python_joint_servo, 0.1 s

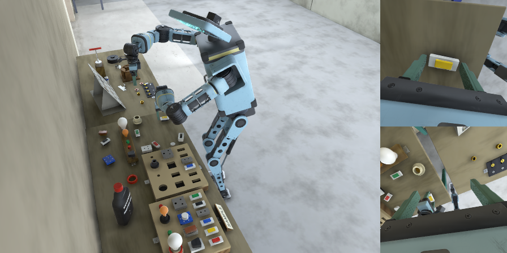R joints 115 16 -94 72 -82 91 -124, 559 -78 267, 1 0 -100, 0 -100 0, 110. L joints 78 21 -89 101 63 -86 -4, 390 44 29, 0 0 -100, -100 -8 0, 72. Torso joints 480. Base. Camera 368 1680 1258, -7 -77 -63, -99 11 -2
right.servo_j([2.003, 0.279, -1.644, 1.253, -1.434, 1.581, -2.171])
right.gripper.move(0.110)
left.servo_j([1.364, 0.363, -1.554, 1.770, 1.091, -1.509, -0.071])
left.gripper.move(0.072)
torso.move(0.480)
base.move(0.000, 0.000, 0.000)

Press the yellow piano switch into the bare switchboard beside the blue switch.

left.gripper.move(0.032)
